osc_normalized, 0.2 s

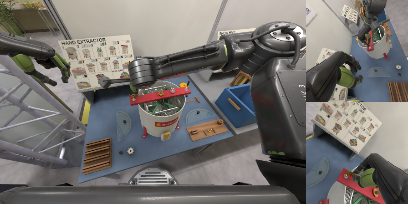R 438 79 1054, 8 5 -100, 96 25 9, 0, tips 16 40 124, 17 53 126, 7 45 63, -10 43 56, -22 42 51. L 359 299 1194, 0 0 -100, -64 77 0, 15, tips 15 -32 124, 23 -62 125, 6 -62 125, -10 -40 66, -22 -39 60. Base. Camera 99 2 1396, 64 0 -77, 0 -100 0

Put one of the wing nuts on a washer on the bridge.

[-0.008, 0.001, -0.010, 0.005, -0.004, 0.000, 0.99, 0.000, 0.000, 0.000, 0.000, 0.000, 0.000, 0.000, 0.000, 0.000, 0.000, 0.000, 0.000, 0.000, 0.000, 0.000, 0.000, 0.000, 0.000, 0.000, 0.000, 0.000, 0.69, 0.000, 0.000, 0.000, 0.000, 0.000, 0.000, 0.000, 0.000, 0.000, 0.000, 0.000, 0.000, 0.000, 0.000, 0.000, 0.000, 0.000, 0.000]
